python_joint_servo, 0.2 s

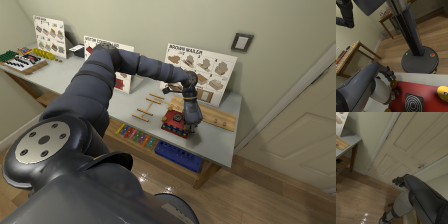R joints -8 66 54 126 80 -105 16, 358 -452 330, 0 0 -100, 100 0 0, 96, tips 15 -12 123, 21 106 124, 4 106 125, -13 107 122, -28 104 102. L joints 89 48 -110 96 125 -69 -96, 435 189 91, 1 2 -100, 65 76 3, 31, tips 15 -24 124, 24 -69 126, 7 -70 125, -10 -41 65, -22 -40 58. Torso joints 728. Base. Head 38 50. Camera 111 47 614, 50 40 -77, 62 -78 0
right.servo_j([-0.139, 1.148, 0.946, 2.204, 1.397, -1.834, 0.287])
right.gripper.move(0.096)
right.move_thumb(0.015, -0.012, 0.123)
right.move_index(0.021, 0.106, 0.124)
right.move_middle(0.004, 0.106, 0.125)
right.move_ring(-0.013, 0.107, 0.122)
right.move_little(-0.028, 0.104, 0.102)
left.servo_j([1.559, 0.839, -1.921, 1.678, 2.184, -1.206, -1.670])
left.gripper.move(0.031)
left.move_thumb(0.015, -0.024, 0.124)
left.move_index(0.024, -0.069, 0.126)
left.move_middle(0.007, -0.070, 0.125)
left.move_ring(-0.010, -0.041, 0.065)
left.move_little(-0.022, -0.040, 0.058)
torso.move(0.728)
base.move(0.000, 0.000, 0.000)
head.move(0.670, 0.880)

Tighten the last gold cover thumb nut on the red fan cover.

right.servo_j([-0.146, 1.134, 0.945, 2.210, 1.385, -1.831, 0.279])
left.servo_j([1.567, 0.975, -1.955, 1.818, 2.111, -0.911, -1.285])
left.move_ring(-0.010, -0.041, 0.066)
left.move_little(-0.022, -0.040, 0.059)
torso.move(0.733)
head.move(0.667, 0.880)
